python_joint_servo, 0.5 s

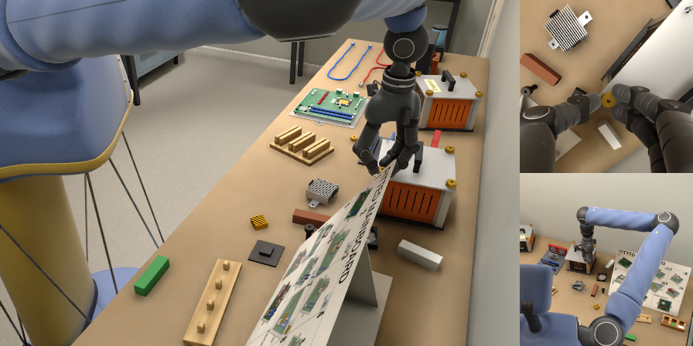R joints 111 38 -113 106 -76 13 141, 754 -207 138, 0 0 -100, 96 27 0, 12, tips 0 -18 175, 15 16 177, -15 16 177. Torso joints 649. Base. Camera 463 -979 662, 4 82 -57, 100 -4 1
arm.servo_j([1.934, 0.659, -1.964, 1.849, -1.332, 0.223, 2.459])
arm.gripper.move(0.012)
arm.move_thumb(0.000, -0.018, 0.175)
arm.move_index(0.015, 0.016, 0.177)
arm.move_middle(-0.015, 0.016, 0.177)
torso.move(0.649)
base.move(0.000, 0.000, 0.000)

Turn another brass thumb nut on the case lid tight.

arm.servo_j([1.982, 0.643, -2.038, 1.851, -1.272, 0.249, 1.525])
arm.gripper.move(0.018)
arm.move_thumb(0.000, -0.021, 0.176)
arm.move_index(0.015, 0.020, 0.178)
arm.move_middle(-0.015, 0.020, 0.178)
